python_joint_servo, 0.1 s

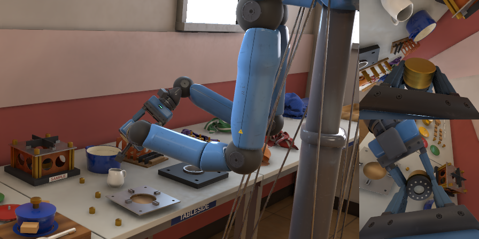R joints -4 -11 125 32 -74 91, 471 -78 204, 54 54 -65, 80 -11 58, 57. L joints -16 -6 102 60 -52 -113, 490 -58 182, 45 -84 -32, 71 12 69, 64. Torso joints 736. Base. Camera -22 1400 613, 23 -95 -23, -97 -25 7
right.servo_j([-0.064, -0.199, 2.176, 0.550, -1.295, 1.589])
right.gripper.move(0.057)
left.servo_j([-0.276, -0.097, 1.779, 1.051, -0.903, -1.966])
left.gripper.move(0.064)
torso.move(0.736)
base.move(0.000, 0.000, 0.000)

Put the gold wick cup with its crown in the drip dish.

right.servo_j([-0.062, -0.203, 2.181, 0.556, -1.290, 1.748])
right.gripper.move(0.047)
left.servo_j([-0.279, -0.100, 1.778, 1.055, -0.890, -1.969])
left.gripper.move(0.054)
